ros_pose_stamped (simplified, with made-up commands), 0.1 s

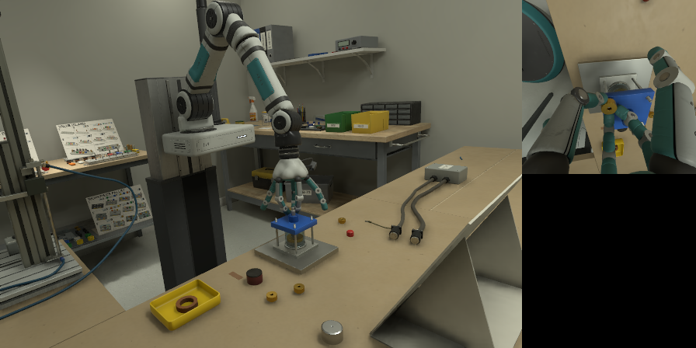R 578 -77 116, 11 -13 -99, 46 -87 17, 20, tips 0 -17 146, 88 -29 145, 8 16 147, -11 15 147, -98 -32 141. Camera 1165 -801 465, -68 70 -25, 73 68 -8
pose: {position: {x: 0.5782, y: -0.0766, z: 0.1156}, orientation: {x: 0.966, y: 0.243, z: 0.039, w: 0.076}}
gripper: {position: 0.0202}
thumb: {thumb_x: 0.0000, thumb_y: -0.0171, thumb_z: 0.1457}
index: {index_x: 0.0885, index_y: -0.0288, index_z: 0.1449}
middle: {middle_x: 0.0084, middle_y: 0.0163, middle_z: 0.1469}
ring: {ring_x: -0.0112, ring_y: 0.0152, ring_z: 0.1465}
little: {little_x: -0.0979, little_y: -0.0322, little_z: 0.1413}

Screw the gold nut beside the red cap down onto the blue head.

pose: {position: {x: 0.5780, y: -0.0775, z: 0.1149}, orientation: {x: 0.996, y: 0.021, z: 0.056, w: 0.069}}
gripper: {position: 0.0051}
thumb: {thumb_x: 0.0000, thumb_y: -0.0114, thumb_z: 0.1431}
index: {index_x: 0.0893, index_y: -0.0289, index_z: 0.1448}
middle: {middle_x: 0.0025, middle_y: 0.0092, middle_z: 0.1424}
ring: {ring_x: -0.0058, ring_y: 0.0092, ring_z: 0.1421}
little: {little_x: -0.0999, little_y: -0.0327, little_z: 0.1403}
